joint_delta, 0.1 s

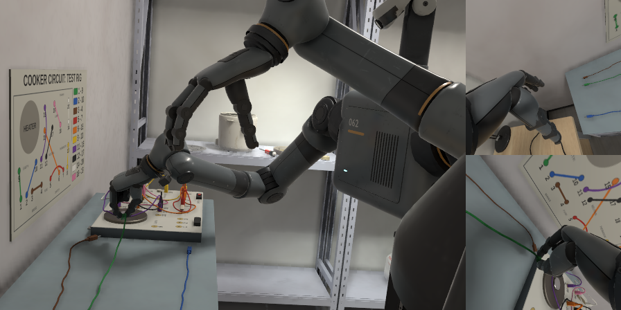R joints 13 38 -13 109 4 -86 34, 578 -384 90, -3 -30 -95, 95 -30 6, 0, tips 15 38 123, 24 57 124, 6 45 63, -14 43 56. L joints 63 71 -31 124 71 -97 60, 547 184 372, 0 0 -100, -100 0 0, 96, tips 17 13 122, 29 -106 123, 6 -107 125, -18 -107 121. Torso joints 689. Base. Camera 769 811 468, -37 -91 -17, -93 36 8

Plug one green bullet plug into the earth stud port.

R471518614535697493414501t507520492i498478490m500500500r500500500 L502499500500500498500500 T499 B500500500
